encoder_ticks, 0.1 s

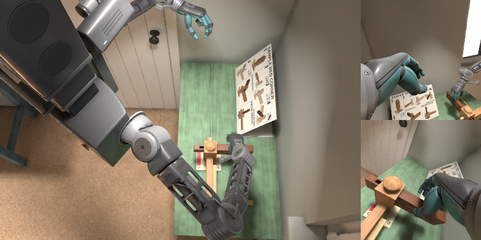R joints -54 74 12 110 98 -23 -44, 329 -403 1000, -4 7 -100, 80 59 1, 48, tips 15 16 124, 24 78 125, 6 79 125, -10 40 66. L joints 51 15 -37 93 86 -67 0, 516 -86 1380, -29 -58 -76, -52 76 -39, 27, tips 15 -26 124, 24 -67 125, 6 -68 125, -10 -40 66. Torso joints 606. Base. Camera -115 -539 2442, 26 26 -93, 62 -78 -4
1434,2889,2182,3304,3164,1782,1542,48,15,16,124,24,78,125,6,79,125,-10,40,66,2632,2216,1627,3109,3021,1281,2045,27,15,-26,124,24,-67,125,6,-68,125,-10,-40,66,606,0,0,2048

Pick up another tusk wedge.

1436,2748,2301,3266,3223,1599,1408,37,15,25,123,23,73,125,6,74,124,-10,40,65,2633,2216,1628,3109,3022,1280,2046,26,15,-26,124,24,-68,126,6,-67,125,-10,-40,66,605,0,0,2048
